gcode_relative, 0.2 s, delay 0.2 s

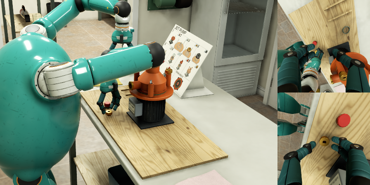R 301 46 45, 0 0 -100, 90 43 -1, 41, tips 0 -30 145, 12 29 147, -12 28 146. L 395 135 225, 0 0 -100, 90 -43 0, 46, tips 0 32 145, 12 -31 147, -12 -31 147. Base. Camera -228 -1359 813, 39 82 -42, 91 -42 4

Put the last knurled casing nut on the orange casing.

T1 G91 G1 X-0.2 Y-0.3 Z-0.8 A0.0 B0.0 C0.0 S38.3
T1 M100 (thumb) 0.0 -7.8 2.5
T1 M100 (index) 0.0 5.7 1.4
T1 M100 (middle) 0.0 6.0 1.7
T2 G91 G1 X0.0 Y0.0 Z0.0 A0.0 B0.0 C0.0 S46.5
